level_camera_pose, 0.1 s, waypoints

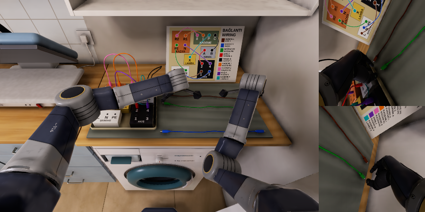R 436 494 461, 51 85 -14, 27 0 96, 12, tips 15 28 124, 15 66 126, 6 44 74, -10 40 66, -22 39 60. L 20 495 500, -37 93 8, -22 0 -98, 12, tips 15 -28 124, 15 -66 126, 6 -43 74, -10 -40 66, -21 -39 59. Base. Head 0 48. Camera 1454, 0 75 67, 100 0 0
R609624365551585486527500596012t500500500i500500500m500500500r500500500l500500500 L505624375463593508478500402012t500500500i500500500m500500500r500500500l500500500 B500500500 E500500

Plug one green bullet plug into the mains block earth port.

R609624365551585486527500596011i500499500 L505624375463593508478500402011t500499500i500499499m500499500r500500499 E499499
